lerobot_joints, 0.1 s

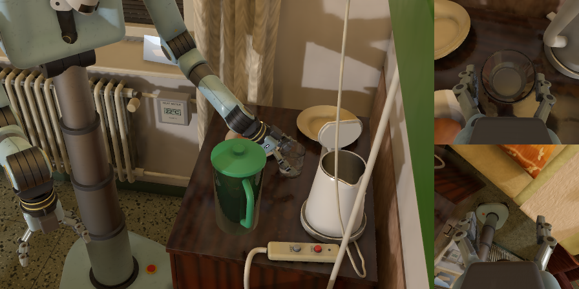R joints 29 0 85 0 -115 0, 515 -241 242, 0 0 -100, 0 -100 0, 104. L joints -5 18 77 -31 -49 76, 413 517 48, 43 61 -67, 81 -59 -1, 104. Torso joints 706. Camera 1264 -321 1075, -65 42 -64, 55 83 -1
{"right_j1.pos": 29.3, "right_j2.pos": 0.0, "right_j3.pos": 85.4, "right_j4.pos": 0.0, "right_j5.pos": -114.7, "right_j6.pos": 0.0, "right_grip.pos": 100, "left_j1.pos": -5.0, "left_j2.pos": 17.9, "left_j3.pos": 76.8, "left_j4.pos": -30.7, "left_j5.pos": -48.9, "left_j6.pos": 75.6, "left_grip.pos": 100, "t1.pos": 706.0}

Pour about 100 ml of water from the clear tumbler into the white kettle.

{"right_j1.pos": 29.3, "right_j2.pos": 0.0, "right_j3.pos": 85.4, "right_j4.pos": 0.0, "right_j5.pos": -114.7, "right_j6.pos": 0.0, "right_grip.pos": 100, "left_j1.pos": -4.8, "left_j2.pos": 17.7, "left_j3.pos": 76.7, "left_j4.pos": -31.0, "left_j5.pos": -49.4, "left_j6.pos": 75.9, "left_grip.pos": 66, "t1.pos": 706.0}
